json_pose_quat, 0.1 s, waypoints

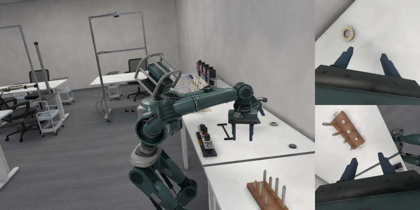R 499 -315 268, 1 1 -100, -100 3 -1, 55. L 644 333 86, 44 17 -88, -40 -84 -36, 73. Base. Camera 460 -1242 747, -32 89 -32, 95 30 -11
{"right": {"position": [0.499, -0.315, 0.268], "rotation": [0.009, -0.698, 0.716, 0.001], "gripper": 0.055}, "left": {"position": [0.644, 0.333, 0.086], "rotation": [0.141, -0.939, 0.243, -0.196], "gripper": 0.073}, "base": [0.000, 0.000, 0.000]}

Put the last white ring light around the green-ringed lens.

{"left": {"position": [0.705, 0.391, 0.067], "rotation": [0.099, -0.957, -0.013, -0.273]}}
